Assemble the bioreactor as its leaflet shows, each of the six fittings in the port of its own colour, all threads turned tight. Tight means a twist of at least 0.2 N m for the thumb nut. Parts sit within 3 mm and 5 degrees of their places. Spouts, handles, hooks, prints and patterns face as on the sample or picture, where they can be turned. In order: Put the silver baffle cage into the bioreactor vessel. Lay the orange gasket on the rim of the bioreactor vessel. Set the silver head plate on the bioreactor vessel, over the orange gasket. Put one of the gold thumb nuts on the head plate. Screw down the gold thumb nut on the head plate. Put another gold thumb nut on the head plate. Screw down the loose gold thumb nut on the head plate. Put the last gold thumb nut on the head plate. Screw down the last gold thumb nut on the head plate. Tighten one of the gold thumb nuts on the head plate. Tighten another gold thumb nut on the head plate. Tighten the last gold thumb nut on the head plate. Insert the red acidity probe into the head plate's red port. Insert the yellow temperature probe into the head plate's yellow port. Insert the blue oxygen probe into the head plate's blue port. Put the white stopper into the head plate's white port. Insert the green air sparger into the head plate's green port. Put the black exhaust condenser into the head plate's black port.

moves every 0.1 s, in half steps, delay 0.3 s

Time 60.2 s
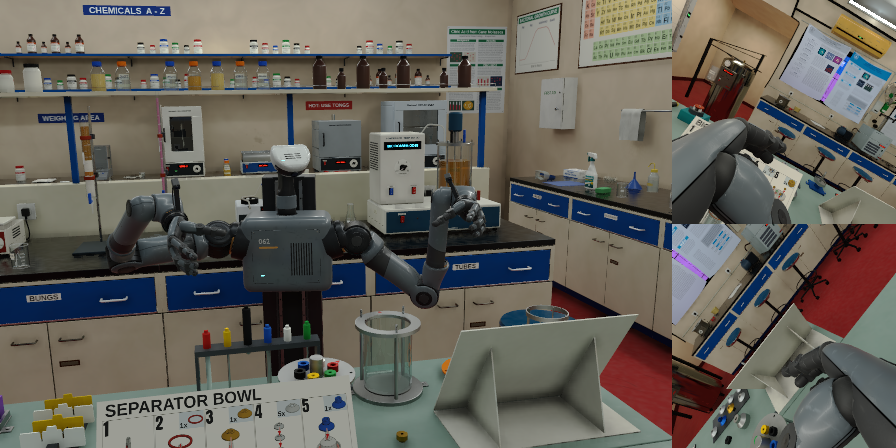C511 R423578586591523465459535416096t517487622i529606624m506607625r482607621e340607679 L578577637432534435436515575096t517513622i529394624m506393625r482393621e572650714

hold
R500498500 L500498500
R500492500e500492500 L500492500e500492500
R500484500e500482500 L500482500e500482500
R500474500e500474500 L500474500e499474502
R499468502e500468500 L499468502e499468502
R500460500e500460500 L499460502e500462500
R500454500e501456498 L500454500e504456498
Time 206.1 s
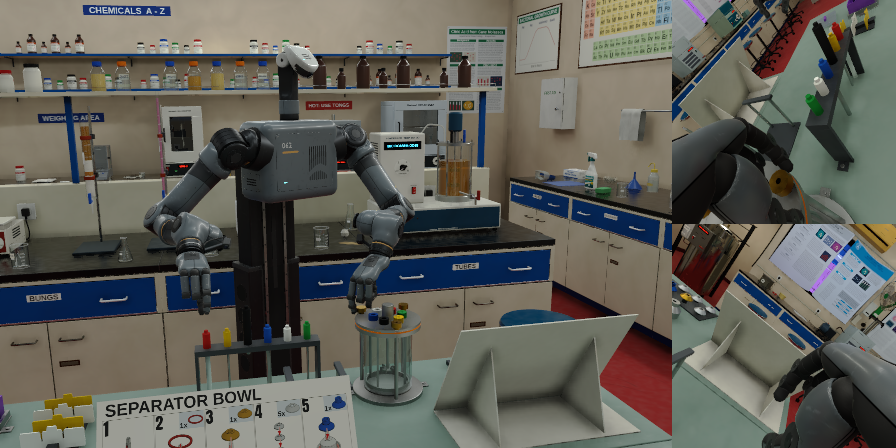C511 R423607562507594466523465409019t517522623i526571625m506543575r487540567e371580678 L514628618500600500556500583019t516477623i526428625m506456574r487459566e547584722

L567498526t495486499
L516502562t497493499
L465498562
L432500519t499500500
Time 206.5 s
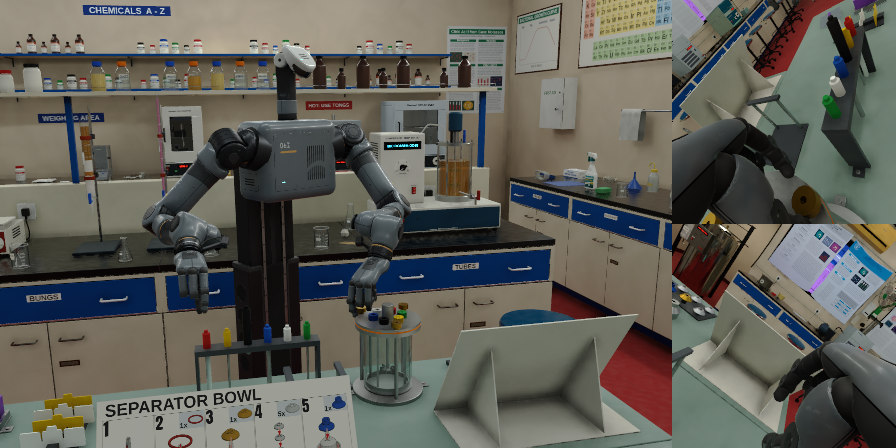C511 R423608561507594466523466409019t517522623i526571625m506543575r487540567e371580678 L520628612499600500556500583019t520479624i526430625m506456574r487459566e550582720

L440500472t501502500i499511499
L485498439i500503500
L538502441
L569500482i500499500
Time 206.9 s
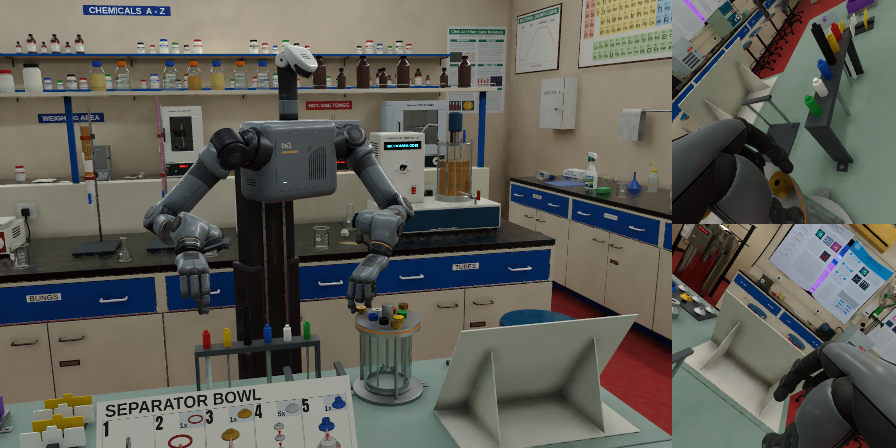C511 R423607562507594466523465409019t517522623i526571625m506543575r487540567e371580678 L514628618500600500556500583017t516476623i526428625m506456574r487459566e547584722

L565498528t495487499
L516504562t497494500
L466498560t496497500
L432500519t499500500
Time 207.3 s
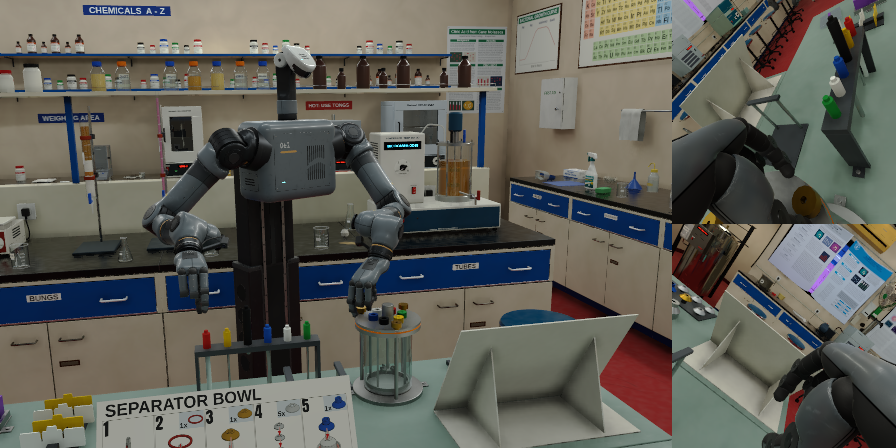C511 R423608561508594466523465409019t517522623i526571625m506543575r487540567e371580678 L520628612500600500556500583020t519480623i526430625m506456574r487459566e550582720

L438500472i499511499
L484498440
L538502441i500501500
L569500482
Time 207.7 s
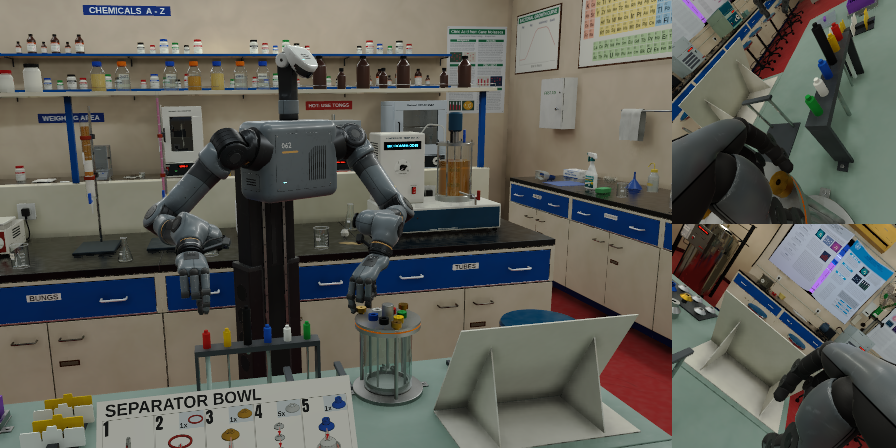C511 R423607562507594466523465409019t517522623i526571625m506543575r487540567e371580678 L514628618500600500556500583018t516477623i526428625m506456574r487459566e547584722

L567498526t495487499i500499500
L517504561t498494499
L466498560
L432500519t499500500
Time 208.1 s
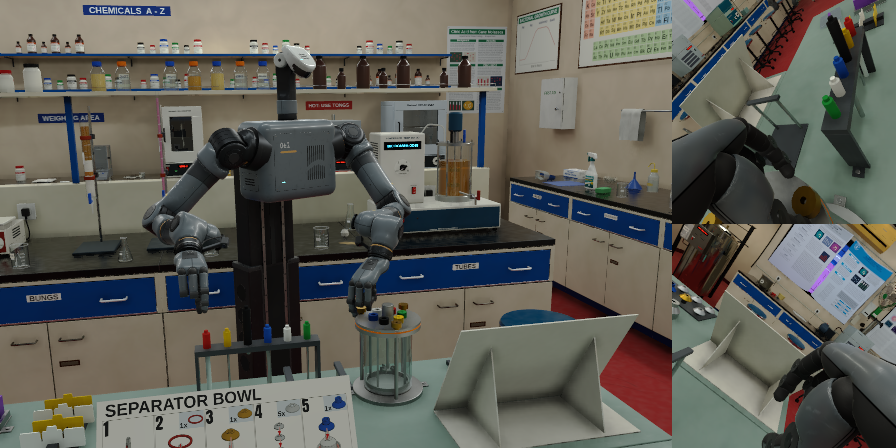C511 R423608561507594466523465409019t517522623i526571625m506543575r487540567e371580678 L520628612500600500556500583019t519479624i526430625m506456574r487459566e550582720

L439500473i499511499
L484498440i500503500
L538502441t500501500
L569500482
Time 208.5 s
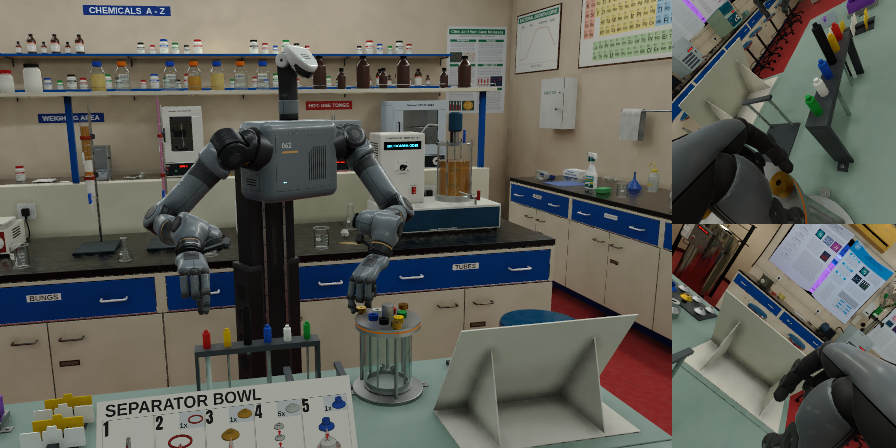C511 R423607562507594466523465409019t517522623i526571625m506543575r487540567e371580678 L514628618500600500556500583018t516477623i526428625m506456574r487459566e547584722

L565498528t495487499
L517504561t498494500
L466498560t497497500
L432500519t499500500
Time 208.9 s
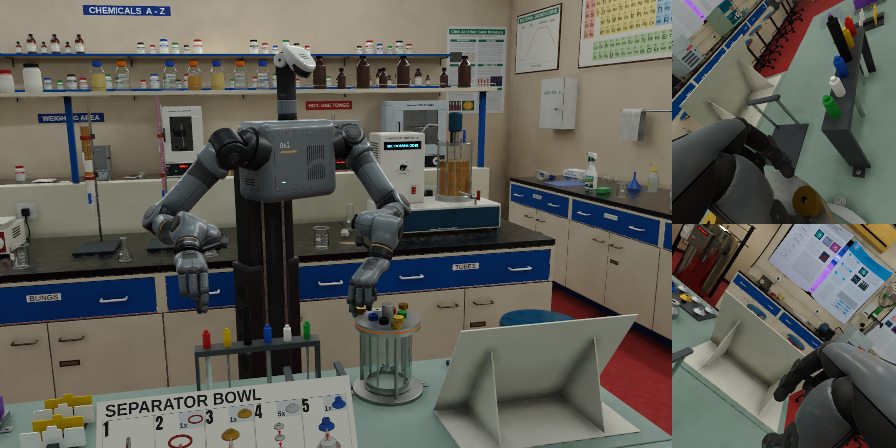C511 R423607561508594466523465409019t517522623i526571625m506543575r487540567e371580678 L519627611500600500556500583022t518482624i526430625m506456574r487459566e548581717

L439502473i499511499
L484500440t501502500i500503499
L538502441
L569500482t497495499i500499500
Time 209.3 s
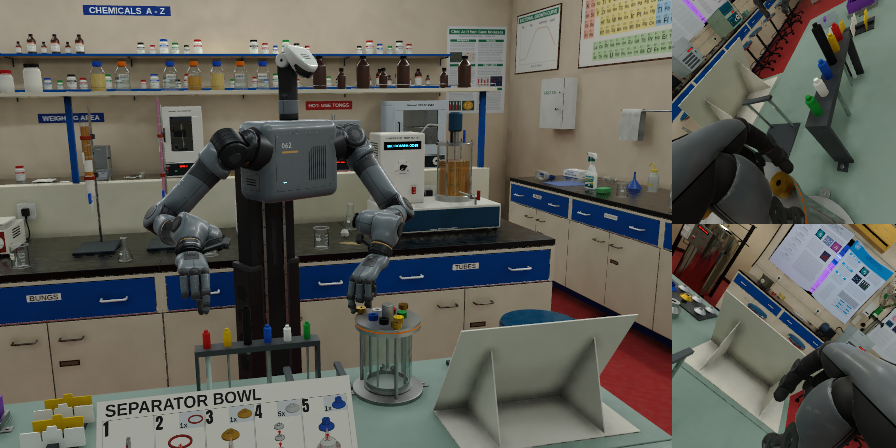C511 R423607561507594466523465409019t517522623i526571625m506543575r487540567e371580678 L515628619500600500556500583018t516476624i526427625m506456574r487459566e549585725

L565498528t495487499
L516502562t497494499
L469498566t496497500
L459500547t499500500
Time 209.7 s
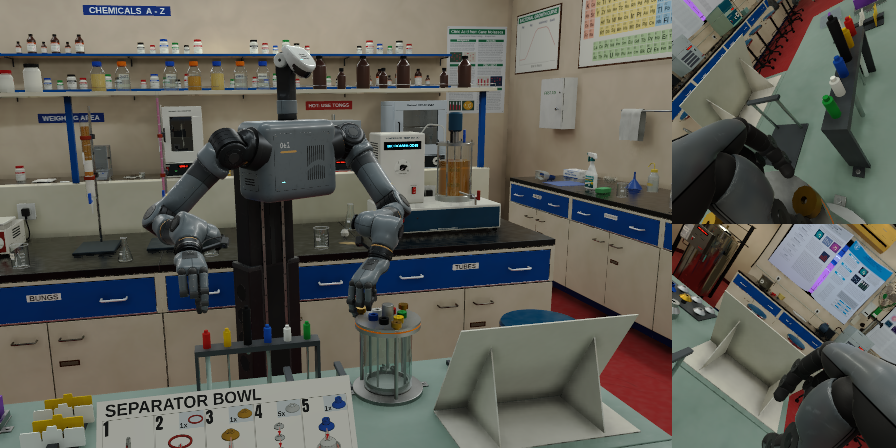C511 R423608561507594466523465409019t517522623i526571625m506543575r487540567e371580678 L520628612500600500556500583020t519480624i526430625m506456574r487459566e550582720

Li499512499
Li499508499
Li500503499
L503502500i500499500
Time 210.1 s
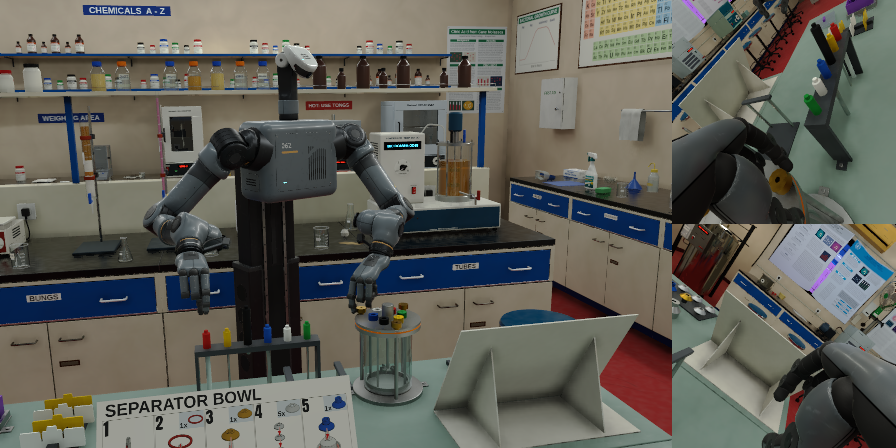C511 R423607561508594466523465409019t517522623i526571625m506543575r487540567e371580678 L517628622500600499556500583019t516477623i526427625m506456574r487459566e550585727

hold
L486500486
L463500460i500498500
L471500440
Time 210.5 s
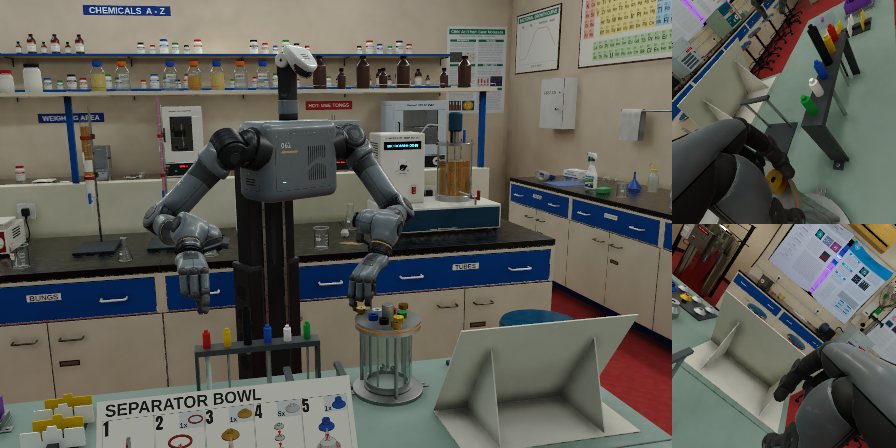C511 R423608561507594466523465409019t517522623i526571625m506543575r487540567e371580678 L517628622500600500556500583017t516477623i526431624m506456574r487459566e550585728

L514500436
L549498465
L565496506t496489499i500501500
L537502543t499492499
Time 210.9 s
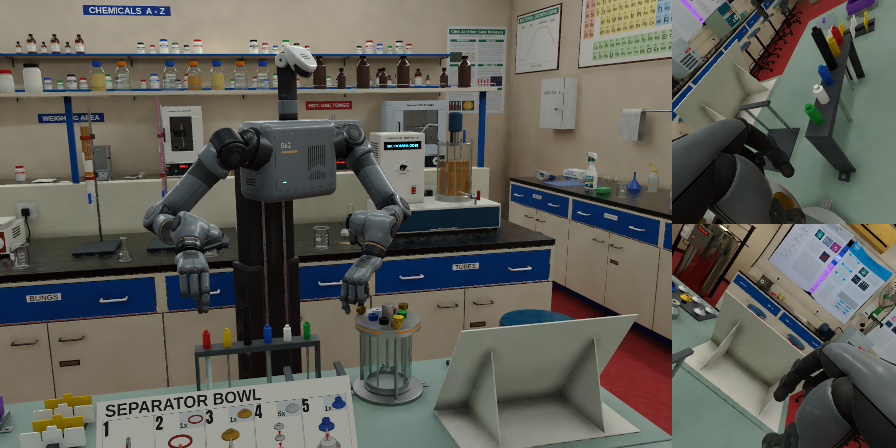C511 R423607561507594466523465409019t517522623i526571625m506543575r487540567e371580678 L513628614500600501556499583025t519484624i526429625m506456574r487459566e547582717

L492500560
L453498539t499500500
L436502496
L465500458t500501500i499506499
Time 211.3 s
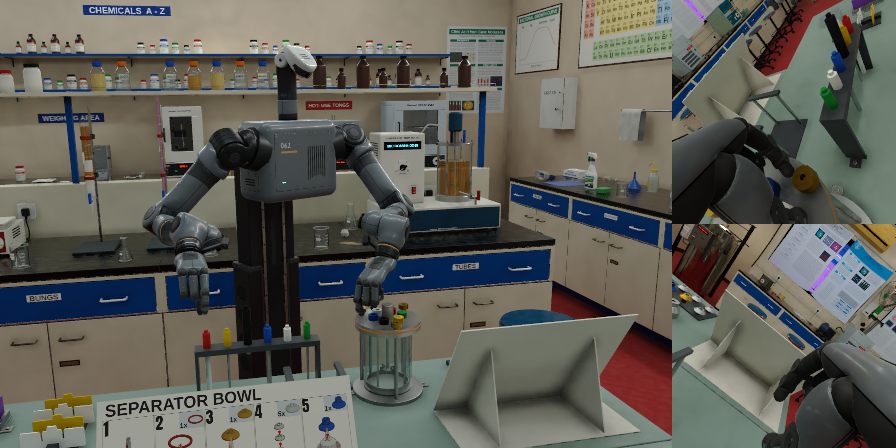C511 R423608561507594466523466409019t517522623i526571625m506543575r487540567e371580678 L522628616500600500556500583019t517477623i526426625m506456574r487459566e550584724

L513500441i500501500
L550500464
L566498505
L538502542t497490499
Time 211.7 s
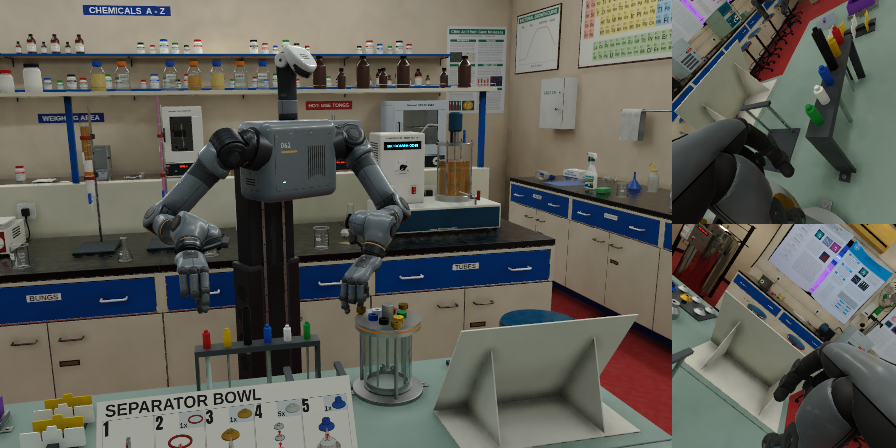C511 R423607562508594466523465409019t517522623i526571625m506543575r487540567e371580678 L512628614500600501556500583022t519482624i526430624m506456574r487459566e546583718

L490500559t498496500
L452498536t499499500
L436502496t500501500i499509499
L465498458i499507499
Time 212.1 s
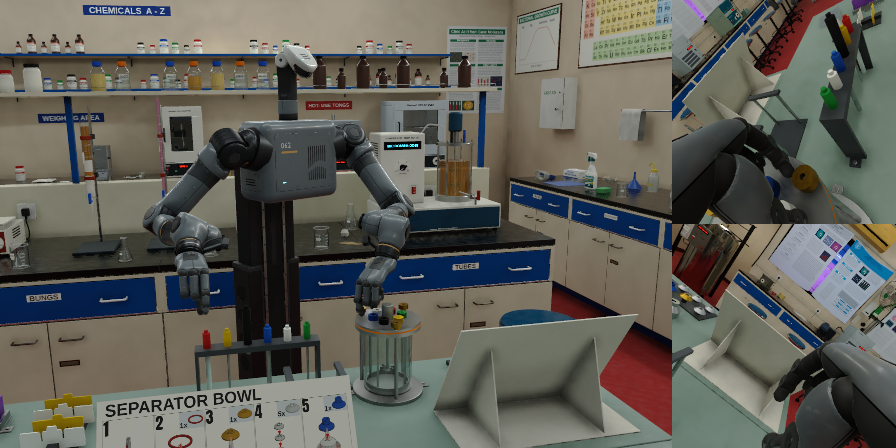C511 R423608561507594466523466409019t517522623i526571625m506543575r487540567e371580678 L522628616500600500556500583019t517477623i526426625m506456574r487459566e550584724

L511500442i500501500
L549502465t500499500
L566498505t495491499
L537500540t497490499
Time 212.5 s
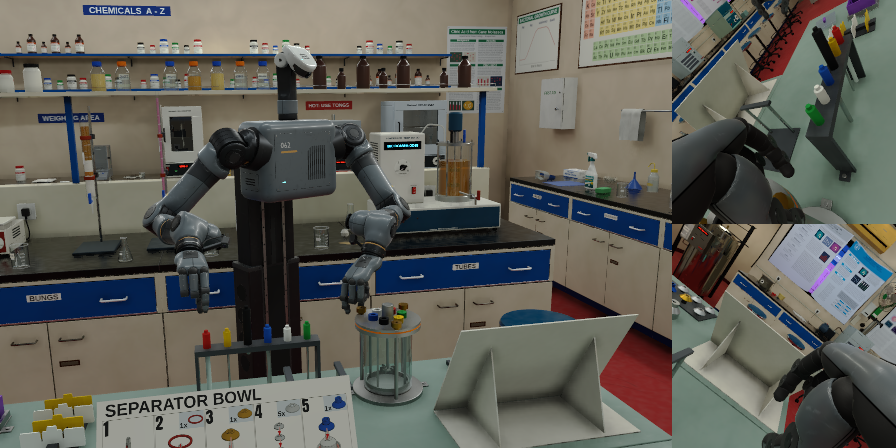C511 R423607562508594466523465409019t517522623i526571625m506543575r487540567e371580678 L512628615500600500556500583019t517479623i526430625m506456574r487459566e547584720

L490500556t498496500
L452498536t499499500
L437502498t500501500i499508499
L466498459t501502500i500506499
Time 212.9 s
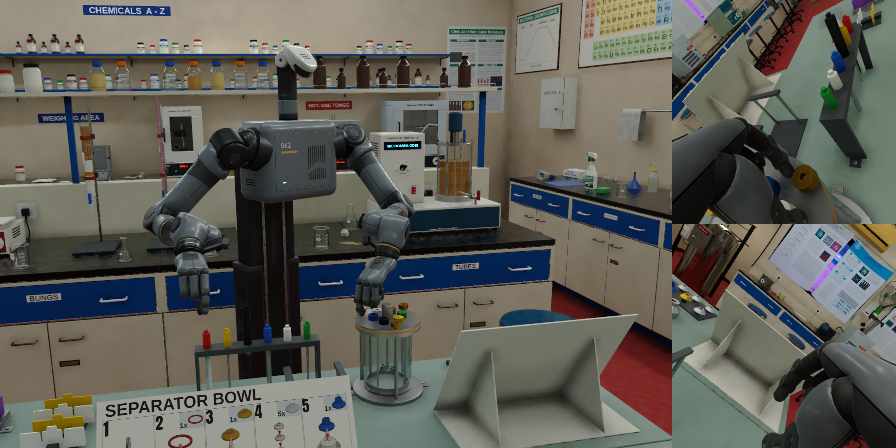C511 R423608561507594466523466409019t517522623i526571625m506543575r487540567e371580678 L522628616500600500556501583019t516477623i526426625m506456574r487459566e550584724

L514500442i500501500
L548502464
L560498505t496491499
L534500544t498492499
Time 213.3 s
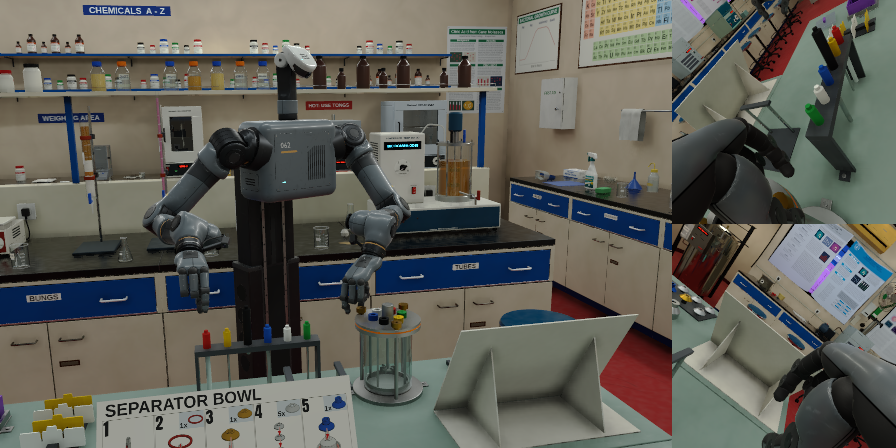C511 R423607562508594466523465409019t517522623i526571625m506543575r487540567e371580678 L513628614500600500556500583023t519483624i526430625m506456574r487459566e547582718

L490498556
L454498534t499499500
L440502495i499509499
L466500459t501501500
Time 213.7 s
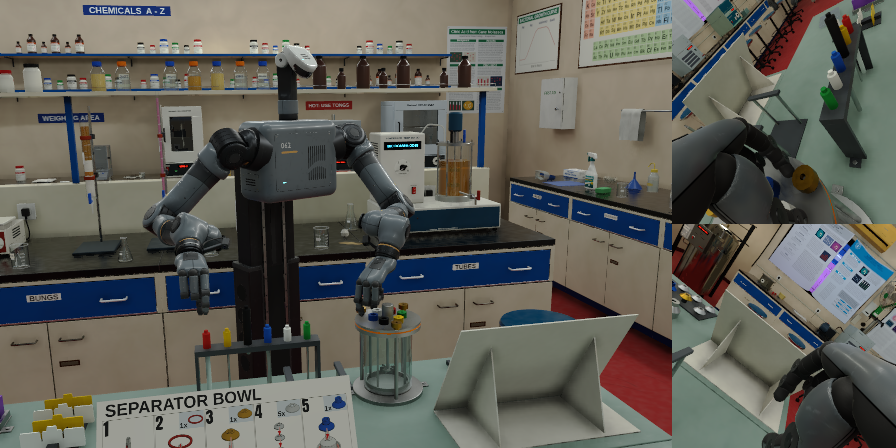C511 R423608561507594466523466409019t517522623i526571625m506543575r487540567e371580678 L521628616500600499556501583020t517477623i526425626m506456574r487459566e550584724

L512502445i500501500
L546500466t500499500
L560498505t496491500
L534500541t498492500
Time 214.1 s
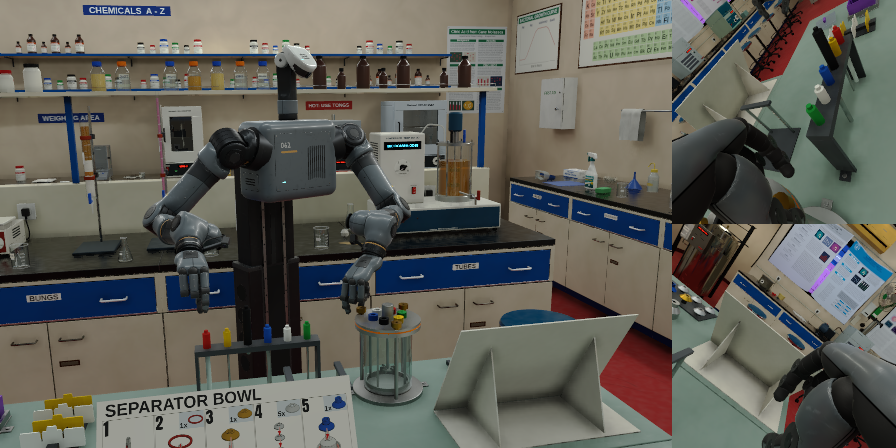C511 R423607562508594466523465409019t517522623i526571625m506543575r487540567e371580678 L513628614500600501556500583023t519483624i526430625m506456574r487459566e547583718

L490498556
L455498533t499499500
L441502496t500501500
L468500461i499506499
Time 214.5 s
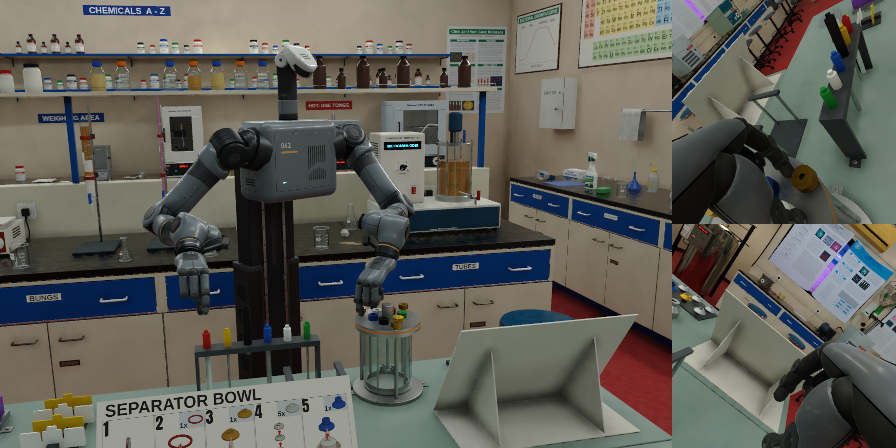C511 R423608561507594466523466409019t517522623i526571625m506543575r487540567e371580678 L521628616500600499556501583020t517477624i526426626m506456574r487459566e550584724

L512500445i500501500
L534500465
L525498505t497491499i500499500
L507500529t499490499
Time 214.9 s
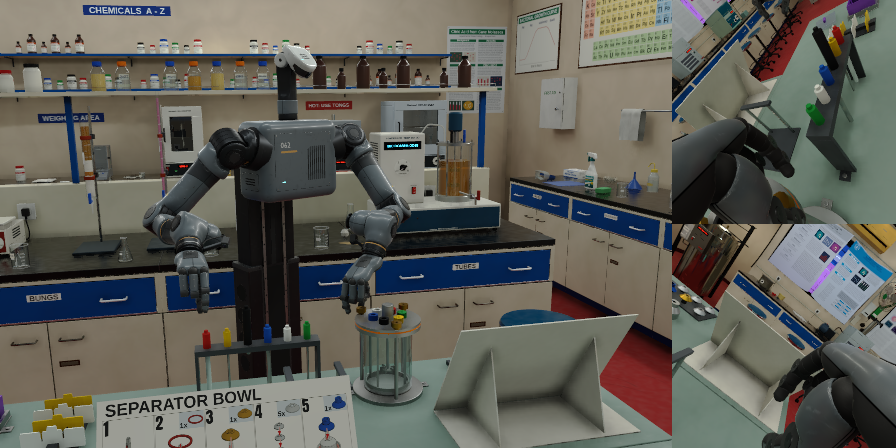C511 R423607562508594466523465409019t517522623i526571625m506543575r487540567e371580678 L513628614500600501556500583023t518483624i526430625m506456574r487459566e547583718

Lt500496499
Lt500499500
Lt500501500
Lt500502500
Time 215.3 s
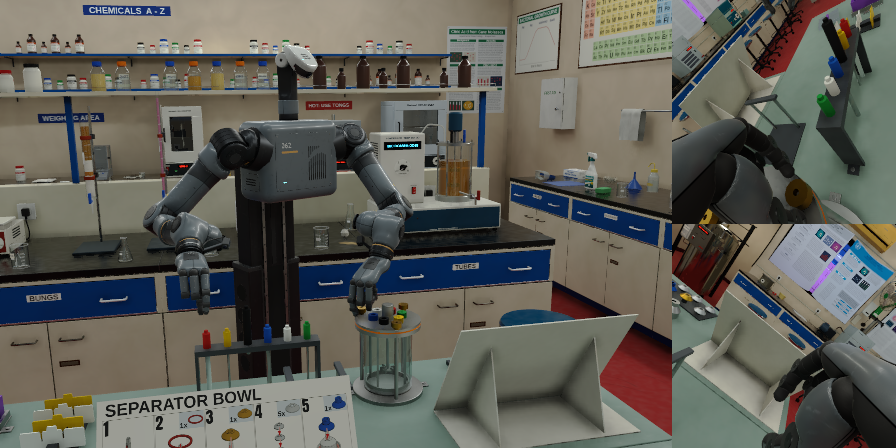C511 R423608561507594466523466409019t517522623i526571625m506543575r487540567e371580678 L517628615500600500556500583017t516477624i526429625m506456574r487459566e549583721

hold
R503498503 L502496501
R511486509500494500500t501504499i500496499m500500499r500500499 L500480503
R523476516502486501500t500500501i500501500m500501500r500499500 L505462504
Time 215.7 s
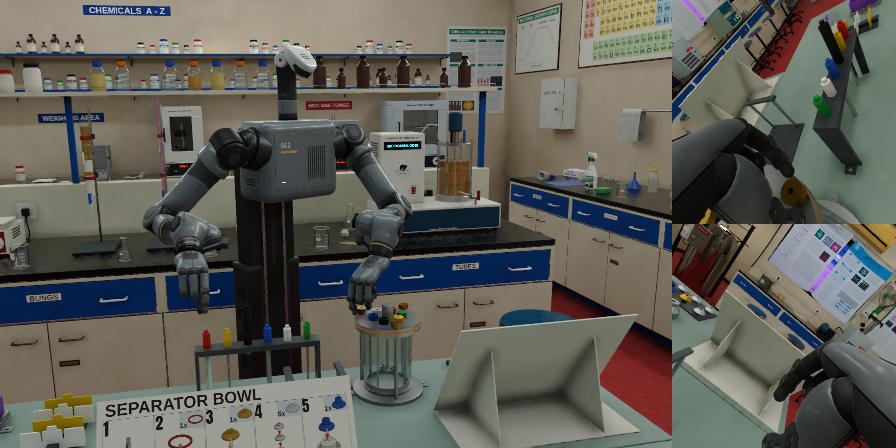C511 R423608561507594466523465409019t517522623i526571625m506543575r487540567e371580678 L517628615500600500556500583018t516478623i526429625m506456574r487459566e549583721

R541478523504476501500t500503500i500497500m500500499r500500499 L522452511497498500500
R553486530504468501500t500506499i499494499m500500497r500500497 L545450521495496503500
R557492534504464501500t500499500i500501500m500500501r500500501 L567456535493494505500
R557494534504462501500m500500501 L584460543492492506500
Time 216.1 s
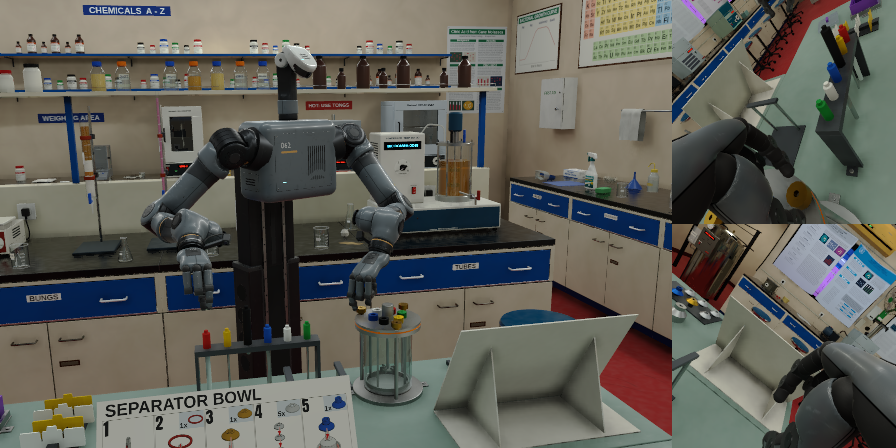C511 R427604563509594468530466411017t517523623i526570624m506544575r487540566e368577677 L518622615500600499556501583019t516478623i526429625m506456574r487459566e551582722

R553498530505462504500r500500502 L591466546489492507500
R550500528505462504500 L594470546488492508500
R547502525506462502500 L592476545488490508500
R545502524503462503500 L594482546486488507500e512500567
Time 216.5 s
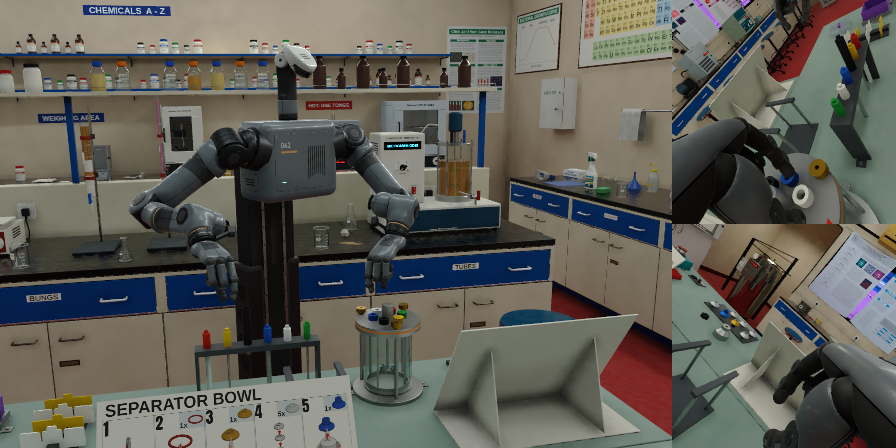C511 R439603570516595474553470421017t517523623i526570624m506544575r487540567e362567671 L533613623496600493552508585019t516478623i526429625m506456574r487459566e558581734

R544504526503462503500 L596486547486490507500e506500565
R544504526505462504500 L597488549486490507500
R543502523505464504500 L597492546486490507500
R543504523502464504500e513436441 L596498547486490507500
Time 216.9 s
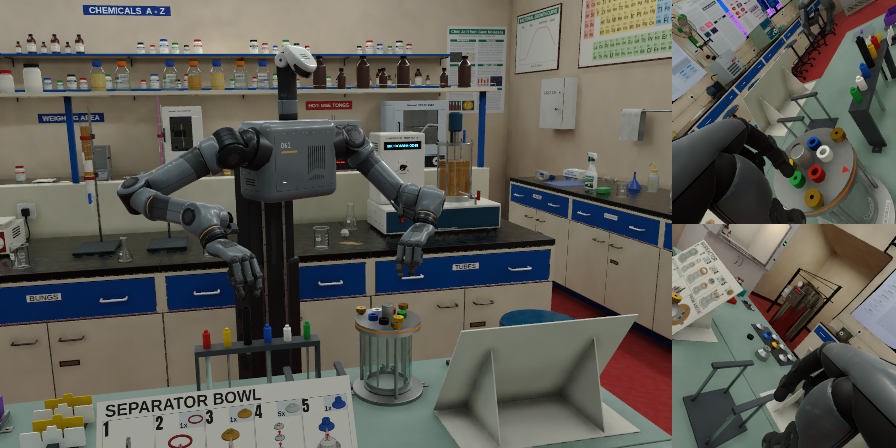C511 R450603576519596482574473438018t517522624i526570625m506544575r487540567e359554661 L553608632492598483545519587019t516478623i526429625m506456574r487459566e562581749

R542504524502462504500e517444444 L591506544489490507500
R541504523503462505500e523468449 L582516542492492504500
R541506523503462505500e528496456 L558524530494496501500
R543506523502462504500e529510462 L533526517497498500500
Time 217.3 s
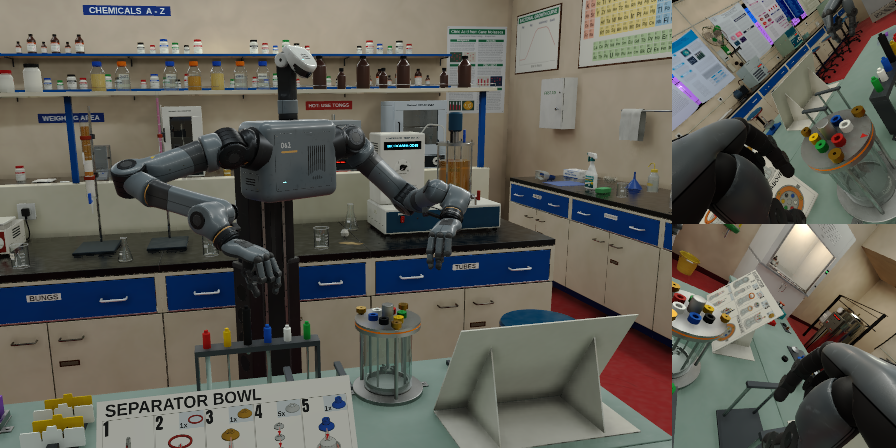C511 R459604581520597489589477461018t517522624i526570625m506544575r487540567e361541648 L573606642488595472537531588019t516478623i526429625m506456574r487459566e563579760

R542506521502462504500e531524466 L513518506
R541506523502462504500
R541506523502462504500 L498500499500500500500
R541506523501464506500 L500500500
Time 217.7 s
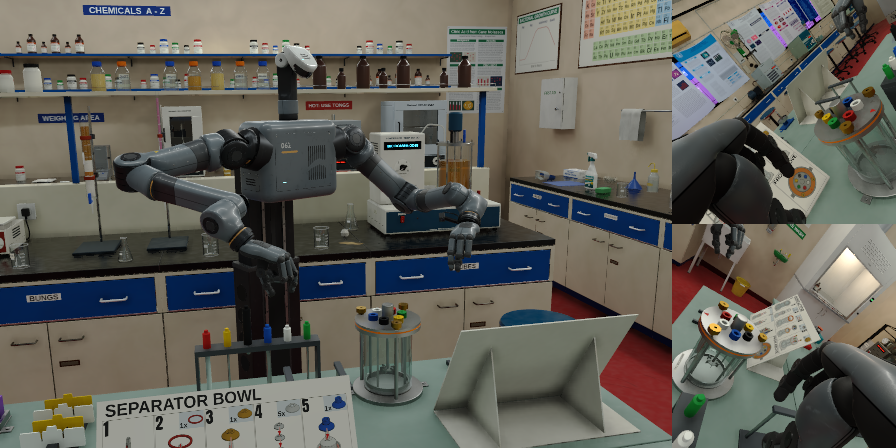C511 R468606586518598496597482487018t517522624i526570625m506544575r487540567e367542639 L584611647488594468534534588019t516478623i526429625m506456574r487459566e562580762

R542506524499464504500
R542508524499462504500
R542508524499462504500
R542508524498464506500
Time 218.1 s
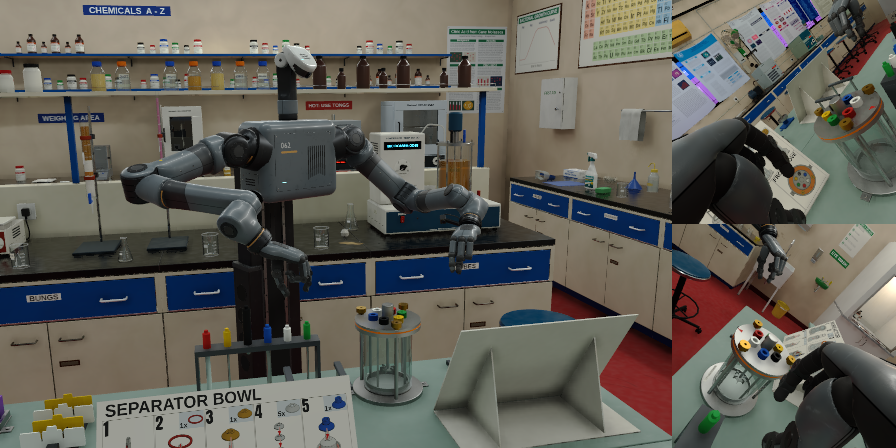C511 R477607591514599501598486514018t517522624i526570625m506544575r487540567e376550633 L584611647488594468534534588019t516478623i526429625m506456574r487459566e562580762

R542510524498464506500
R545510524497462503500
R547510525497462503500
R547512528496464505500
